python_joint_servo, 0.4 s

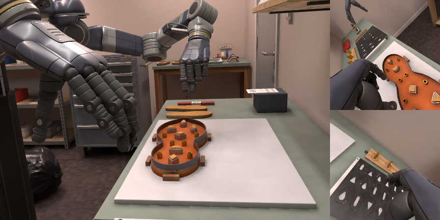R joints 85 69 -48 102 71 -97 2, 418 -443 215, 0 0 -100, 100 0 0, 96, tips 15 -12 123, 21 106 124, 4 106 125, -13 107 122, -28 104 102. L joints 35 79 -69 81 107 -85 -52, 483 72 167, 0 -4 -100, 13 99 -4, 33, tips 15 -14 125, 15 -81 126, 7 -42 71, -10 -41 62, -21 -39 57. Torso joints 572. Base. Camera 593 -780 331, -20 95 -24, 98 20 -6
right.servo_j([1.483, 1.204, -0.836, 1.789, 1.246, -1.686, 0.033])
right.gripper.move(0.096)
right.move_thumb(0.015, -0.012, 0.123)
right.move_index(0.021, 0.106, 0.124)
right.move_middle(0.004, 0.106, 0.125)
right.move_ring(-0.013, 0.107, 0.122)
right.move_little(-0.028, 0.104, 0.102)
left.servo_j([0.609, 1.382, -1.198, 1.412, 1.859, -1.483, -0.913])
left.gripper.move(0.033)
left.move_thumb(0.015, -0.014, 0.125)
left.move_index(0.015, -0.081, 0.126)
left.move_middle(0.007, -0.042, 0.071)
left.move_ring(-0.010, -0.041, 0.062)
left.move_little(-0.021, -0.039, 0.057)
torso.move(0.572)
base.move(0.000, 0.000, 0.000)

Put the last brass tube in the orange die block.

right.servo_j([1.482, 1.204, -0.837, 1.787, 1.245, -1.685, 0.032])
left.servo_j([0.779, 1.480, -1.215, 1.840, 1.630, -1.274, -0.085])
left.gripper.move(0.070)
left.move_thumb(0.015, 0.012, 0.123)
left.move_index(0.015, -0.106, 0.124)
left.move_middle(0.006, -0.043, 0.074)
left.move_ring(-0.010, -0.042, 0.065)
left.move_little(-0.021, -0.039, 0.059)
